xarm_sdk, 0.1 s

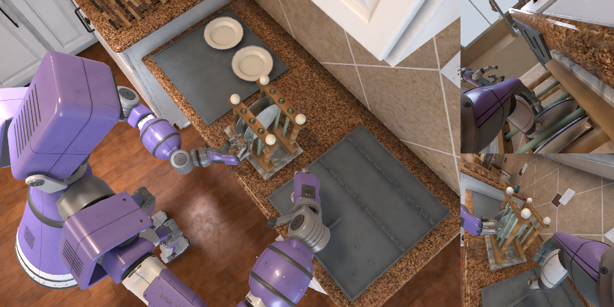R 497 -381 227, 14 10 -98, 79 59 17, 33, tips 15 23 124, 23 71 126, 6 71 125, -10 40 66. L 516 -139 138, 99 15 0, -15 99 4, 13, tips 15 -32 124, 24 -60 125, 6 -60 125, -10 -40 65. Base. Camera 249 -430 1118, 19 27 -94, 74 -67 -5
right.set_servo_cartesian([497.3, -380.5, 226.9, 169.9, 0.0, 126.5])
right.set_gripper_position(292)
right.move_thumb(15.2, 22.8, 124.1)
right.move_index(23.4, 70.5, 125.7)
right.move_middle(6.5, 71.0, 125.1)
right.move_ring(-9.8, 40.2, 65.7)
left.set_servo_cartesian([515.8, -138.8, 137.6, 82.6, 88.0, 91.1])
left.set_gripper_position(117)
left.move_thumb(14.8, -32.1, 124.2)
left.move_index(23.7, -60.3, 125.3)
left.move_middle(6.0, -60.3, 124.9)
left.move_ring(-9.7, -40.0, 65.4)
base.move(0.0, 0.0, 0.0)

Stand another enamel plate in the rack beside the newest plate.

right.set_gripper_position(293)
right.move_thumb(15.3, 22.6, 124.1)
right.move_ring(-9.8, 40.2, 65.8)
left.set_servo_cartesian([512.3, -139.4, 137.6, 82.8, 88.0, 91.4])
left.set_gripper_position(115)
left.move_thumb(14.8, -32.4, 124.2)
left.move_index(23.6, -60.4, 125.2)
left.move_ring(-9.8, -39.9, 65.8)
base.move(0.0, -0.2, 0.0)
